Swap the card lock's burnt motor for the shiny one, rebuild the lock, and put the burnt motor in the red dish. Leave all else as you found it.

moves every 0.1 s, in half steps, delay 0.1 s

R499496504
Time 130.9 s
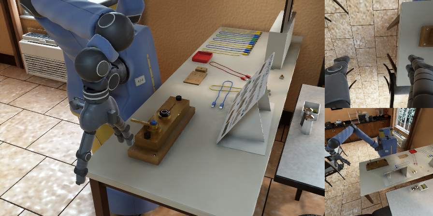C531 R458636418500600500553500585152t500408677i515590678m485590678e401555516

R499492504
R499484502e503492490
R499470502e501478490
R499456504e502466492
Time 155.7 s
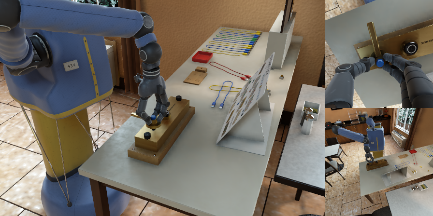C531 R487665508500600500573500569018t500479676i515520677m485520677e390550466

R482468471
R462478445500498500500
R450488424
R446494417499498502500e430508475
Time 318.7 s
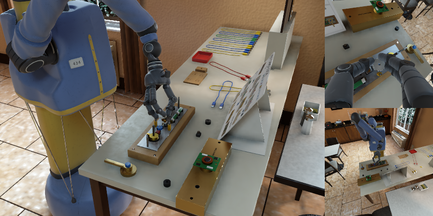C531 R497673527515579441415480451016t500477676i515506676m485526679e430526527

R499524502
R499510504
hold
hold
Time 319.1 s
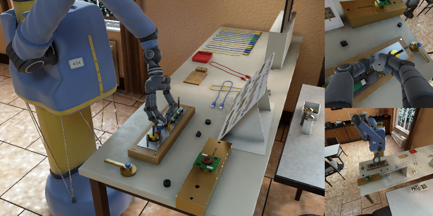C531 R497679527515580441415480451016t500477676i515506676m485526679e434530526

hold
R501502504499500502500
R503504505499500504500
R505504506498500506500
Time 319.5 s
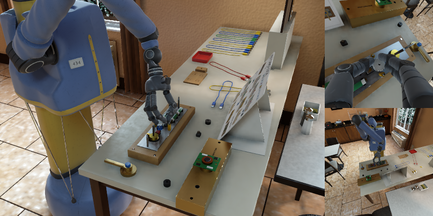C531 R497680527515580441416479451016t500477676i515506676m485526679e435530526

R502504507498500506500
hold
hold
hold
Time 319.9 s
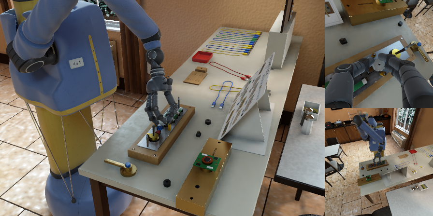C531 R497681528512580441416476451016t500477676i515506676m485526679e437531528

R501500502499500502500
R501502502t500504499m500491497
R501506502
R499506502
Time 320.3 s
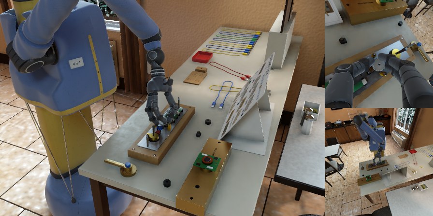C531 R498681528511580441416475451016t500477676i515506676m485525678e437531528

R499510502
R500512500
R500512500m500493499
hold
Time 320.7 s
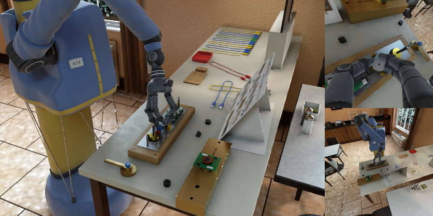C531 R497683528511580440416475451017t500476677i515506676m485525678e439532528

hold
hold
hold
Rt500503499m500496499
